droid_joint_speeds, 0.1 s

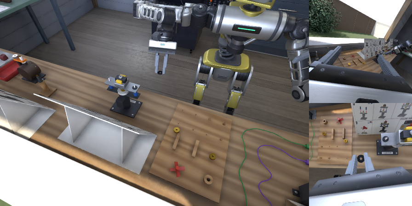R joints 69 89 -50 133 -97 79 38, 392 -322 236, 52 6 -85, 11 -99 0, 21. L joints 26 26 20 138 -100 80 0, 404 177 364, 66 -75 -7, -74 -66 10, 110. Torso joints 400. Base. Camera 952 -175 716, -61 -19 -77, -30 95 0

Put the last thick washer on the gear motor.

[-0.09, 0.41, -0.02, -0.56, 0.25, -0.26, -0.65, 0.90, 0.00, 0.00, 0.00, 0.00, 0.00, 0.00, 0.00, 0.00, 0.000, 0.000, 0.000, 0.00]
